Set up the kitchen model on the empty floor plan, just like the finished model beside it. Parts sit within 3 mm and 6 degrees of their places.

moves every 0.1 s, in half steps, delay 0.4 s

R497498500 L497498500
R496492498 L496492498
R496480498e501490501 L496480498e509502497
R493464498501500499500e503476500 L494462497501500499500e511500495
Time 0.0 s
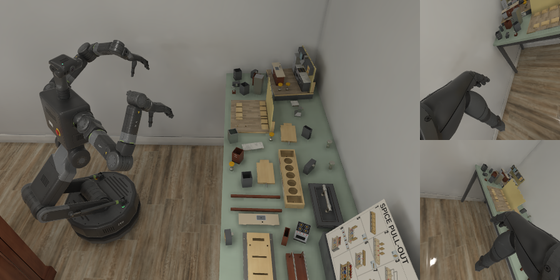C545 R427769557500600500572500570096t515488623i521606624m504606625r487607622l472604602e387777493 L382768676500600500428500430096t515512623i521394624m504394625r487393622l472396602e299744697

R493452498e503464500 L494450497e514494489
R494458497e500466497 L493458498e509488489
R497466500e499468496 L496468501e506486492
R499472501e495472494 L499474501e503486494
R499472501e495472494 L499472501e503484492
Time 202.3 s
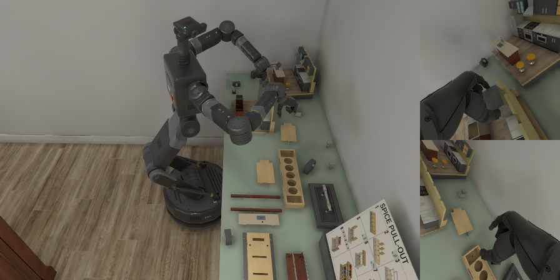C545 R592771567500600500588500548034t515513624i515580625m506544574r490540566l478539560e527729490 L577792674508600500496500400034t515488625i515422625m506455563r490457556l478458551e519717700

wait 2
L499510499
L504522496499500499500
L506530495
L507526496e509512486
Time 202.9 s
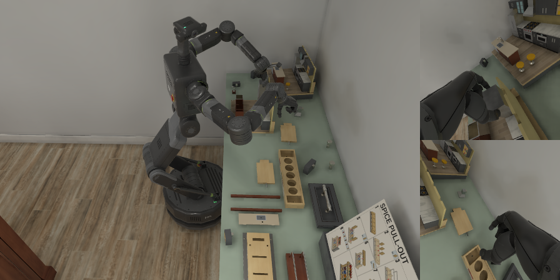C545 R592771567500600500588500548034t515513624i515580625m506544574r490540566l478539560e527729490 L577792674508600500496500400034t515488624i515422625m506455563r490457556l478458551e519717700

L504524496
L503522497
L501520499
L499518501
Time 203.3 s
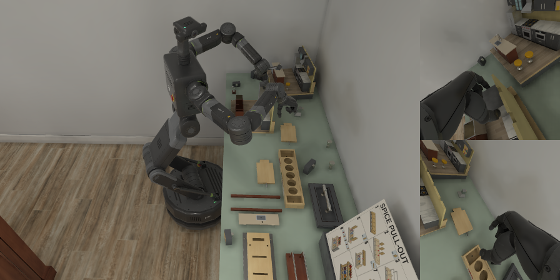C545 R592771567500600500588500548034t515513624i515580625m506544574r490540566l478539560e527729490 L578796673509600499496500400034t515488624i515422625m506455563r490457556l478458551e520720699

L497512500
hold
hold
hold
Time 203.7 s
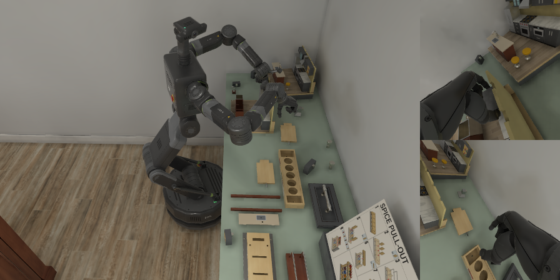C545 R592770567500600500588500548034t515513624i515580625m506544574r490540566l478539560e527729490 L579802672509600499496500400034t515488624i515422625m506455563r490457556l478458551e521722697

L497500500t500485499i502514498
L497498500t500495500i501505500
Lt500501500i500499500
Lt500501500
L497496503t500502500i500499500
L497490503t500502500i500498500
L497468503t500505500i500494500m500500502r500501501l500501501
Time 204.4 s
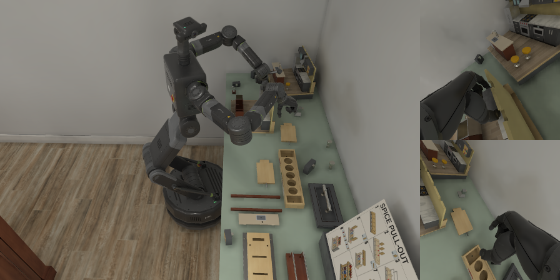C545 R592771567500600500588500548034t515513624i515580625m506544574r490540566l478539560e527729490 L579802672509600499496500400035t515489624i515421625m506455563r490457556l478458551e522723697

L497448508500502500500i500493500m500501506r500503503l500501504
L496448545498512504500t500502500i500496500m500502507r500502506l500501503
L493468589501522510500t500499500i501500500m500501507l501501505e460472563
L491492621501530513500i500501500m500500505r500500503l501501504e451482576
L489508634502534514500i500501500m500500504r500500502l501501504e447492578
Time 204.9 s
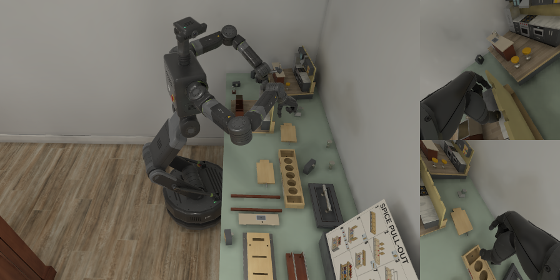C545 R592771567500600500588500548034t515513624i515580625m506544575r490540566l478539560e527729490 L579800672509600499496500400041t515492624i515417625m506455563r490458556l478459551e521722697

L489522637504536516500t500499500r500500502l500500502e446502573
L491528636505536514500r500500502l500500502
L492530631507536513500r500500502e447530566
L491530633507534513500r500500502e447540564
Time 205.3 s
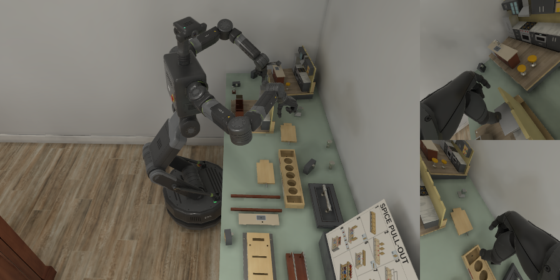C545 R592770567500600500588500548034t515513624i515580625m506544574r490540566l478539560e527729490 L578794686503600499483499401043t515493624i515414625m506457572r490460562l478460557e514717708

L489532631508534512500e450542555
L488536633508534512500e451542550
L488542627510534510500
L490546620510532510500
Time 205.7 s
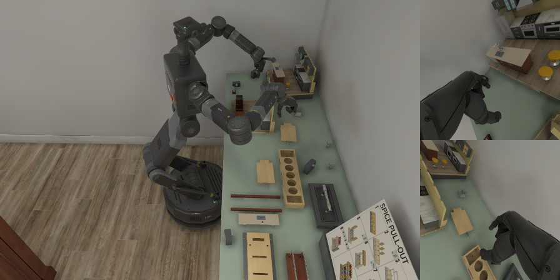C545 R592771567500600500588500548034t515513624i515580625m506544574r490540566l478539560e527729490 L576799713493600502460499408042t515493624i515414625m506457574r490460565l478461560e504719722

L490550603510528507500
L493548583508524506500
L494536561506518503500e490536510
L497526541504512502500e491528505
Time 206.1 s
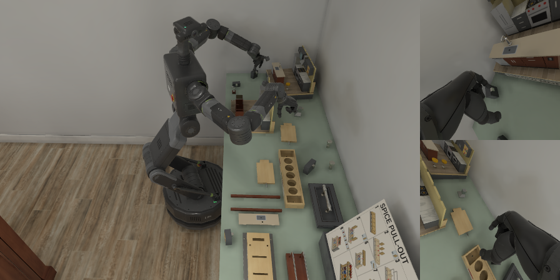C545 R592771567500600500588500548034t515513624i515580625m506544574r490540566l478539560e527729490 L574806740485598510440499420042t515492624i515414625m506457574r490460566l478461560e494728732

L497512523e496520504
L498504507e503508500
L499498501500500500500
hold
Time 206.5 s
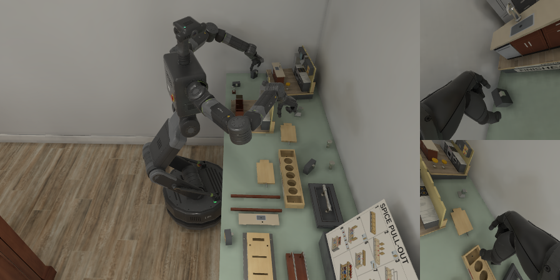C545 R592770567500600500588500548034t515513624i515580625m506544574r490540566l478539560e527729490 L573816758483597518427499431042t515492624i515414625m506457574r490460566l478461560e491735734

hold
hold
L500514497
L503530494
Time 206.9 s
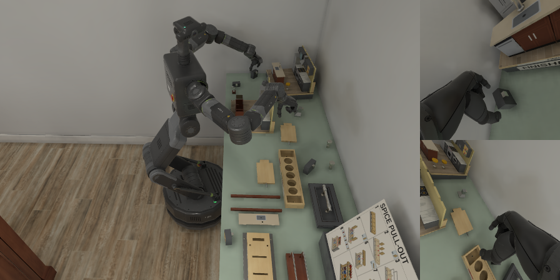C545 R592770567500600500588500548034t515513624i515580625m506544575r490540566l478539560e527729490 L573818761483597519426500433042t515492624i515414625m506457574r490460566l478461560e491737735

L502542496
L501540499t500498500i500503500
L499538499t500492500i500508500
L497532500t500489500i500511500
L497520500t500498500i500502500
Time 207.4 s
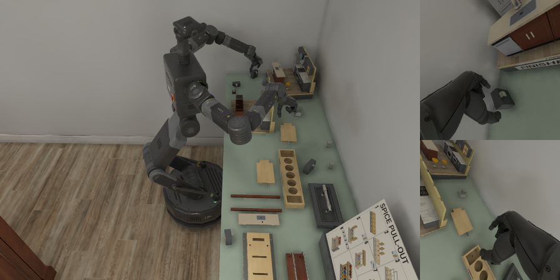C545 R592770567500600500588500548034t515513624i515580625m506544574r490540566l478539560e527729490 L573821760483597519426500433042t515492624i515414625m506457574r490460566l478461560e492739734

Lt501493499i501508499m500500498r500500499l501500498
Lt501486498i501514498m500500497r500500497
Lt501481497i502518497m500500497l501500497
Lm500500497r500500497
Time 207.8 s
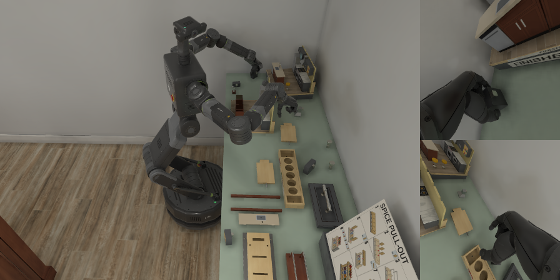C545 R592771567500600500588500548034t515513624i515580625m506544574r490540566l478539560e527729490 L574829760482597519426499433031t515486624i515422625m506457574r490460566l478461560e494744732

L497498500500498500500t501480496i502519496m500500497r500500497l500500497
Lm500500497r500500497
Lm500500497r500500497l500500498
Lm500500497r500499497l500499498
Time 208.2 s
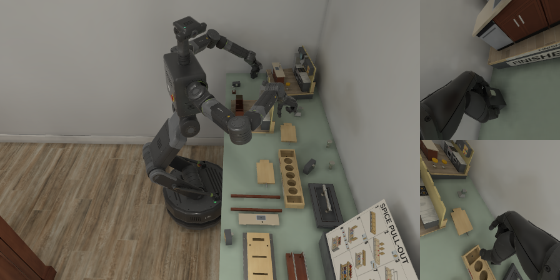C545 R592770567500600500588500548034t515513624i515580625m506544574r490540566l478539560e527729490 L574830760483597519426500433028t515483624i515424625m506457572r490460564l479461558e494744732

L499484496
L500462489m500500497r500499498l500499498
L505448462500496500500e503462500
L511448424500490500500
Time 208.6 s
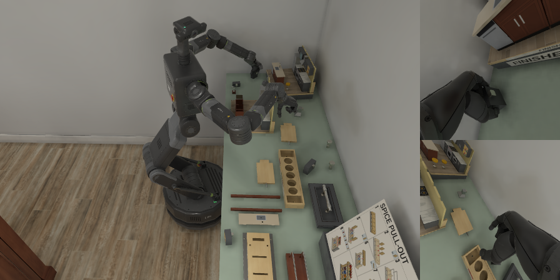C545 R592770567500600500588500548034t515513624i515580625m506544574r490540566l478539560e527729490 L574830760482597519426500433027t515483624i515425625m506457568r490460560l479461555e494744732

L514472401500488500500m500499499r499499499l500499499
L513502406500488500500
L506530437499492501500
L502542468m500499499r500498499
